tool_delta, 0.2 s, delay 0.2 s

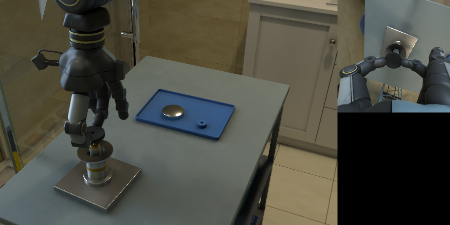R -147 485 639, -4 99 -12, 21 13 97, 35, tips 0 -31 158, 30 105 172, 0 28 159, -30 100 174. Camera 1462, 0 57 82, 100 0 0

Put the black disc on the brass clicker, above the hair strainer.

R500502504500500500486t500503499i500506496m500497499r500500500
